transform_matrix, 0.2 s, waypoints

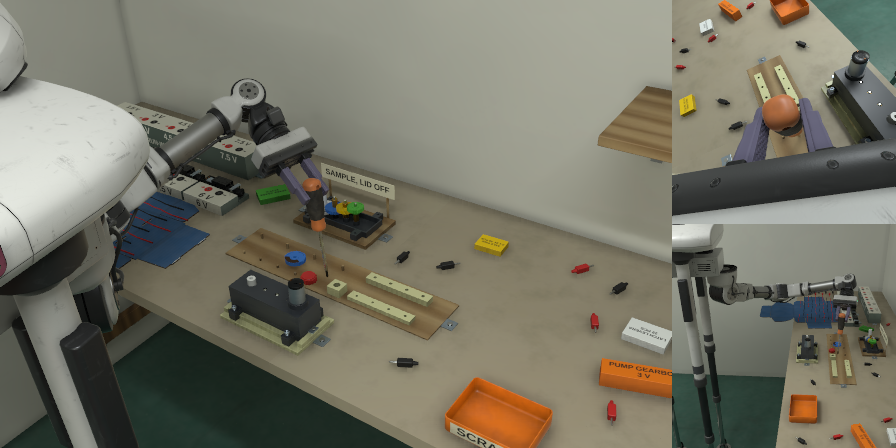R 777 -20 180, -30 -77 -56, -93 37 -1, 33. Camera -229 -677 892, 72 44 -55, 49 -87 -6
matrix: -0.216 -0.930 -0.298 0.777 -0.521 0.368 -0.770 -0.020 0.826 -0.011 -0.564 0.180; gripper: 0.033

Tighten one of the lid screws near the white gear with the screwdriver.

matrix: -0.225 -0.930 -0.292 0.782 -0.550 0.368 -0.750 -0.009 0.804 -0.008 -0.594 0.176; gripper: 0.031
